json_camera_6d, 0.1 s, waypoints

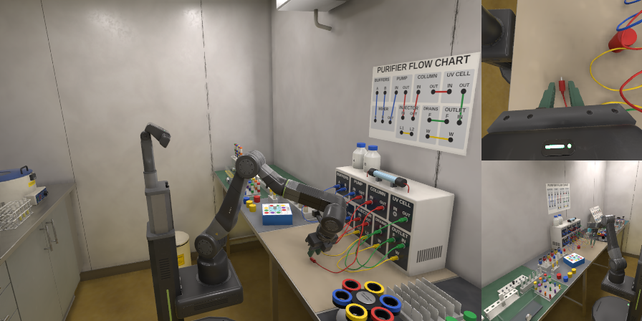R 296 371 1144, -14 74 66, 93 -13 34, 26. Base. Camera 683, -4 -97 -23
{"arm": {"position": [0.296, 0.371, 1.144], "rotation": [-0.335, -0.658, 0.675, 0.932, -0.127, 0.339], "gripper": 0.026}, "base": [0.000, 0.000, 0.000]}

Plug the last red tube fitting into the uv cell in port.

{"arm": {"position": [0.297, 0.384, 1.147], "rotation": [-0.331, -0.664, 0.670, 0.932, -0.120, 0.341], "gripper": 0.026}, "base": [0.000, 0.000, 0.000]}
